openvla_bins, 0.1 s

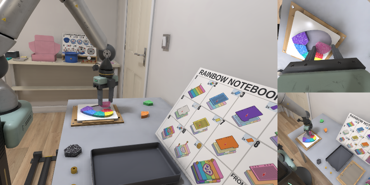R -156 41 831, -8 95 29, 62 -18 76, 52. Base. Camera 349, 8 -95 -29

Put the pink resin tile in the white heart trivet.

128 129 128 128 128 128 108 128 128 128
